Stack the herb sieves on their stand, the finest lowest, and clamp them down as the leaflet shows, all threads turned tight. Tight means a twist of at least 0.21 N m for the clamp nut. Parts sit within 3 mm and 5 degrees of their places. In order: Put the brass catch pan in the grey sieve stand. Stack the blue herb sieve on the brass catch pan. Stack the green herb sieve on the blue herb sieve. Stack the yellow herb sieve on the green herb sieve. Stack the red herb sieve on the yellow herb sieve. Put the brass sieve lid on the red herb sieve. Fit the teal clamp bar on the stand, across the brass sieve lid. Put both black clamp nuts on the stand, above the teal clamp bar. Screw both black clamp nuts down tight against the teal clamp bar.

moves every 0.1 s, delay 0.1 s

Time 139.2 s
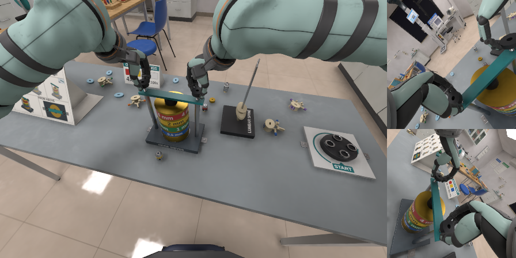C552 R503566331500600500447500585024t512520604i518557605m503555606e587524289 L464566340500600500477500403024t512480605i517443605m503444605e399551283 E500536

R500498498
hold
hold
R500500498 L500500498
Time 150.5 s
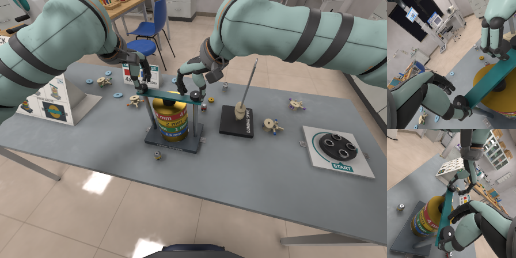C552 R498568327500600500418500557041t512512604i518565606m504565605e589530290 L458569342500600500478500403042t516490605i518436605m504435605e394553280 E500536

R534500517500498500500 L530499477t498498500
R524499534 L544498494
R500500533500499500500m499493499 L536498514i503511500
R478498511 L509497524
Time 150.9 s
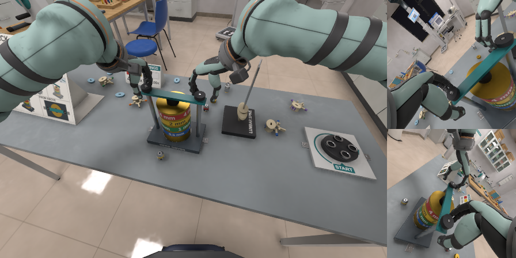C552 R507569334500600500416500555041t513514604i518566606m504566605e592534290 L469569337500600500478500403041t512487605i517433605m503433605e402551284 E500536

R467497480501499500500m500499500 L472498520i500501500
R478498463501498500500 L458499503
R503498464500498500500 L466499482t493497500
R524499487e525499488 L491499473t489493500e487501490
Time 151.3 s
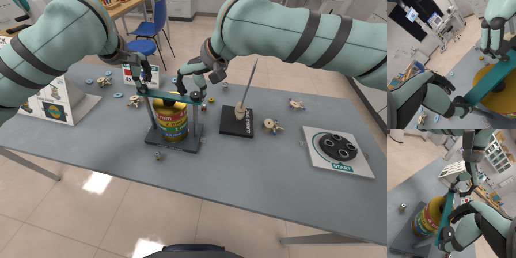C552 R498569327499600501415499553041t512512604i518565606m504565605e589532291 L459569342500600500478500403042t519490605i518435605m504435605e393552280 E500536

R533499519499499500500e519507492 L528499477t495497499
R522500536499498500500e499510503 L543499494t497499500
R499500533500498500500 L539498514i503509500
R479499510 L513497523i502508500m502504500
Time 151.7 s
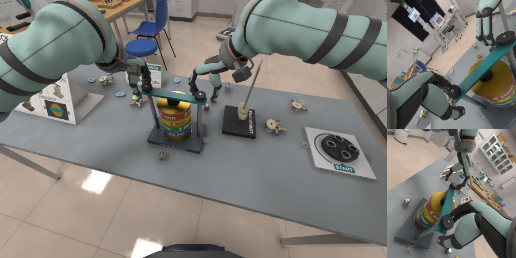C552 R508569334500600499414500550040t513514604i518566606m504566605e592534290 L469569337500600500478500402041t512486605i517432605m502432605e403551285 E500536

R469497478501499500500 L474497520i501502500m501501500
R472497465 L459498511i501500500
R483498478 L471498505t492498500
Li500499500
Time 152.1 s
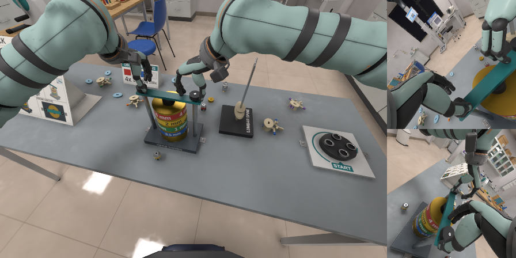C552 R496568329499600500413499549043t510510604i518565606m504565605e584532292 L461569344500600499477499403046t529494604i518436605m504435605e397553283 E500536

R498501502 L498502504500501500500t490491499
Lt496497499
hold
Lt501501500
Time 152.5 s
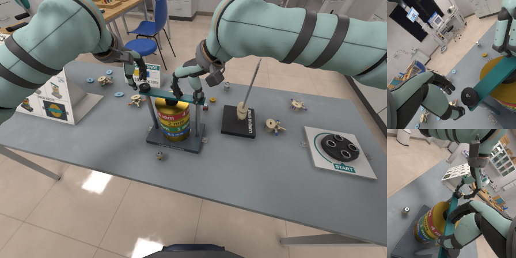C552 R496569327500600500413500549039t513514604i518565606m504565605e585531291 L459569345500600500477500403038t511485604i518435605m504435605e398553281 E500536

hold
L498499499
hold
R500499499
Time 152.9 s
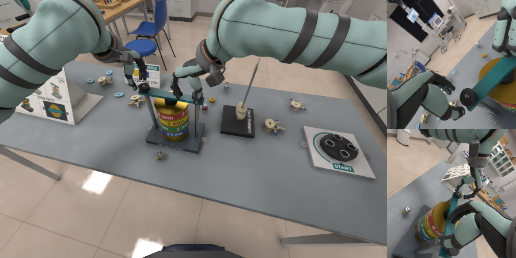C552 R496569327500600500413500549039t513514604i518565606m504565605e585531292 L458569345500600500477500403038t512486604i518435605m504435605e397553282 E500536

hold
hold
R517498490500499500500 L497498482
R532498487500498500500 L498498467
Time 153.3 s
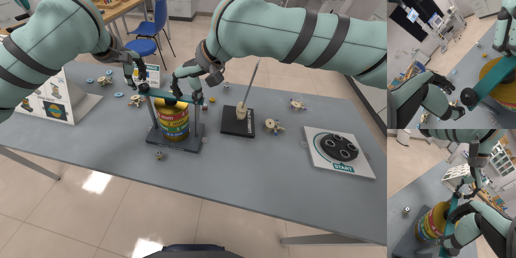C552 R495569327500600500413500549039t513514604i518565606m504565605e585531292 L458569345500600500477500403039t512486604i518435605m504435605e397553282 E500536

R534498508500498500500 L519497469
R526498532500498500500 L540497483
R505500536 L539499507i501508500
R484500520500499500500 L525498523i502512500m502505499e527508517
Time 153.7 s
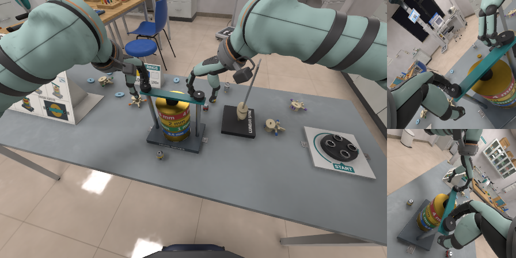C552 R508569334500600500411500546041t513514604i518567606m504566605e593535290 L468569336500600500478501403044t512486604i517430605m502429606e402550284 E500536

R472497489501498500500 L489497523i501503500m501503499e504511502
R473497464 L460498512m500501500e482509488
R496498462501499500500 L461499490i500499500e475504482
R519498478500498500500 L476499473t486497501e478499483
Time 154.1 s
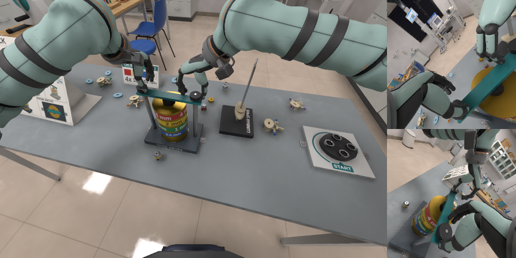C552 R497569327500600500410499544042t511511604i518565606m504565605e587532291 L460568343500600500477500403044t526492604i518436605m504435605e394553281 E500536

R528500510499498500500 L513500474t492496500e500497500
R525500535499498500500 L541499486t497499500e522497517
R505500537 L542499507t499500500
R483499519500499500500 L528498521i503511500
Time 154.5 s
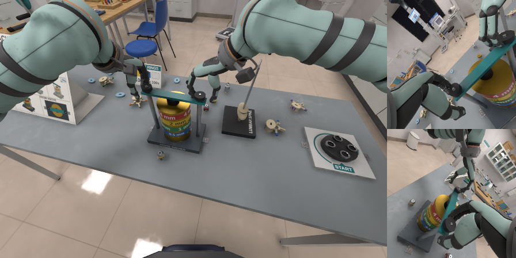C552 R508569332500600500409500541042t513514604i518568606m504567606e595535289 L465569336500600501479501402045t512486605i515426605m501432606e399551282 E500536

R473497486501499500500 L499496519i501503500
R475496462501499500500 L479497508
R498497463501498500500 L480499494
R522498479t505507500 L486500485t493500500
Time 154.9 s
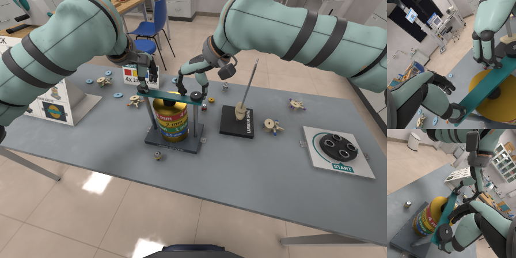C552 R498569327500600500408500539043t511510604i518565606m504565605e588534291 L465569343500600500477500403038t521486605i518436605m503435605e399552283 E500536

R529499511499498500500t501502500 L493500489t491499499
R522500537499498500500
R501501537 Lt499500500
R480500520500499500500e471500513 L503499500t501500500i499500500
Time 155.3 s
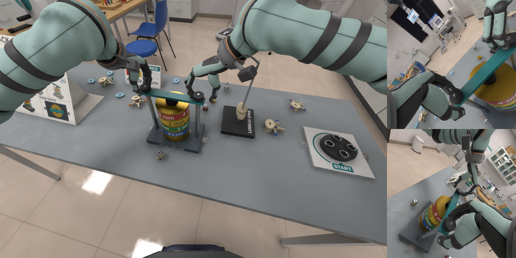C552 R507569334500600500407500536042t513514604i518568606m504567605e590537292 L463569340500600500477500403039t511486604i518435605m503435605e398553283 E500536

R472498487 L501497498500500501500
R479497461501499500500
R503497462500498500500
R524497478500498500500t510510501
